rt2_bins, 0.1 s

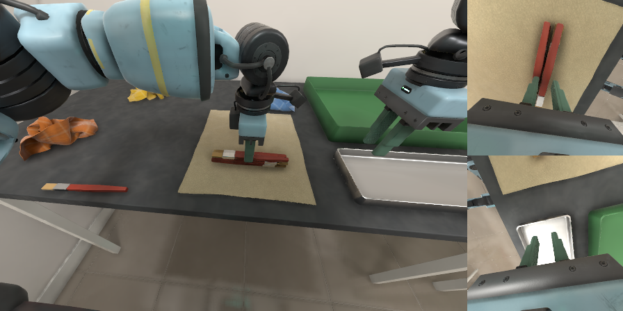R 512 -250 106, 0 0 -100, 100 0 0, 26. L 529 -2 41, 0 0 -100, -100 0 0, 26. Base. Head 6 46. Camera 253 8 311, 69 7 -72, 10 -100 0

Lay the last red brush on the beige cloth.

0 128 128 128 128 128 128 195 128 129 132 128 128 128 195 128 128 128 128 128
